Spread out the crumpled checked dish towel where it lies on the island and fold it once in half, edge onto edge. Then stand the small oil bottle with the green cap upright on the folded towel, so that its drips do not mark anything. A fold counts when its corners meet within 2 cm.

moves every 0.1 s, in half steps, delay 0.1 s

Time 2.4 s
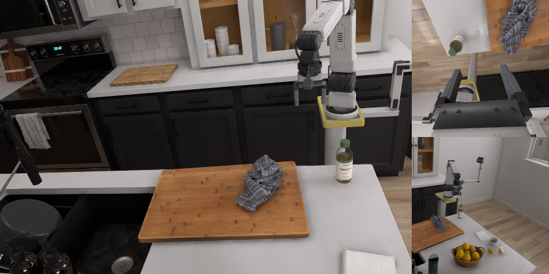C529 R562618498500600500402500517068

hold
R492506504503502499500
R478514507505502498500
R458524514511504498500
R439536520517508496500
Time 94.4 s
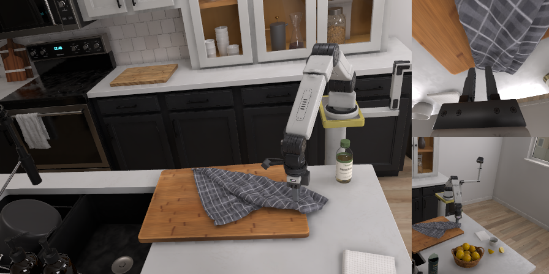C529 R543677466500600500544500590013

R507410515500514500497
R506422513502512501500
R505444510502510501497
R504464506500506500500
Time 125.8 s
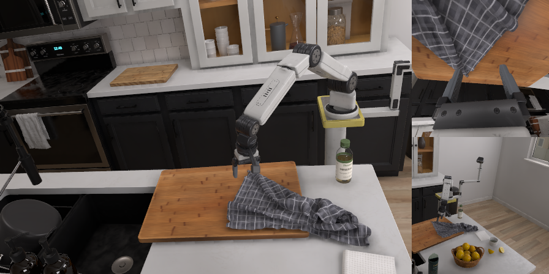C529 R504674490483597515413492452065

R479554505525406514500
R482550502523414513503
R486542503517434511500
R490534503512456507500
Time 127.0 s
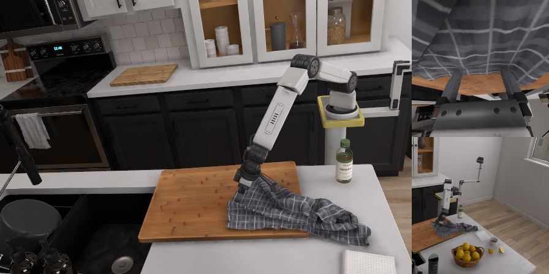C529 R496694491461591513468500405068

R445504511
R440504512499496502500
R440504512501496503500
R439504514
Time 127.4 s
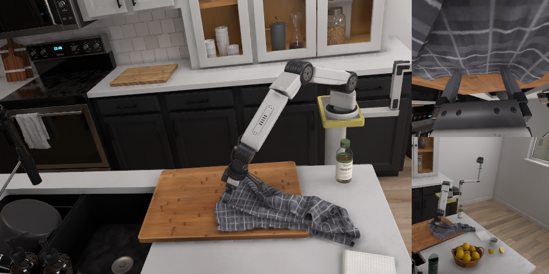C529 R483694494460591512471500404068

R442504512499496502500
R442504512499496502500
R442504512502496501500
R439504514502496501500
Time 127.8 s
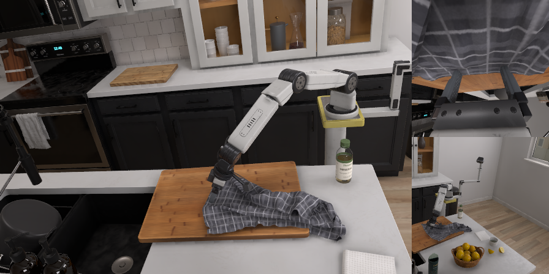C529 R471694496459590512474500404068

R447504510
R458504510499498502500
R476496506
R492484504
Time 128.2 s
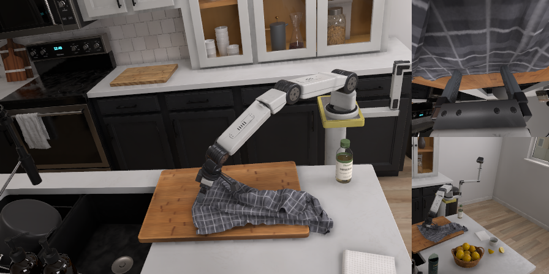C529 R462694498458590511475500403068

R503458499
R509434499500500500488
R522416500500502496500
R531406503497506490471
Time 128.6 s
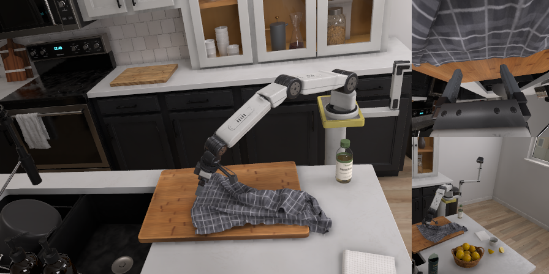C529 R463684498458590511475500403057

R538402506495510485500
R544402508494512483481
R546402509492514480500
R546402509492514480488
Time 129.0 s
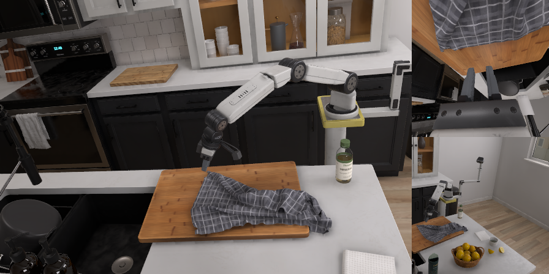C529 R472663499469594510468499405019

R543410510494512483500
R538420508495512485495
R530440505496510488500
R520460503497506490500
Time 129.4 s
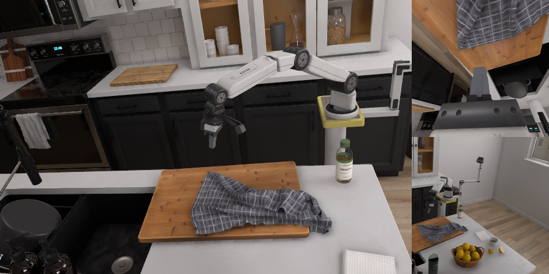C529 R481644501482598507459499409000

R509478503
R504492501
hold
hold
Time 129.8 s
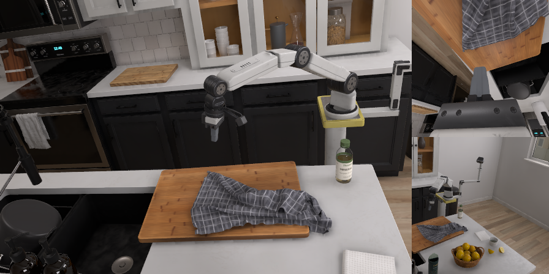C529 R483641501484598507458500409000

R514504492501502498500
R530510483
R549516471499502497500
R566522461499502497500
R581528454497504497500
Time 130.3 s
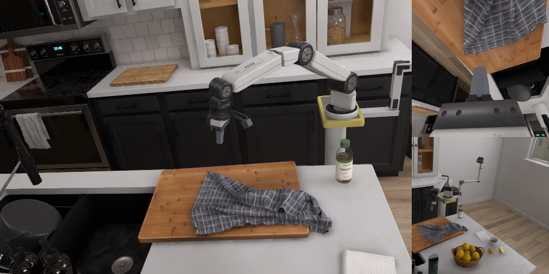C529 R490643497486599507456500410000

R590530448497504497500
R592530447497504497500
R592530447498506495500
R592530447
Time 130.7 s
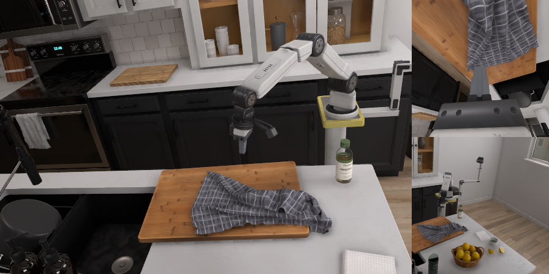C529 R507649487488599506454499411000

R592532449500504496500
R584528452498504495500
R571524458497504497500
R552518470499502497500
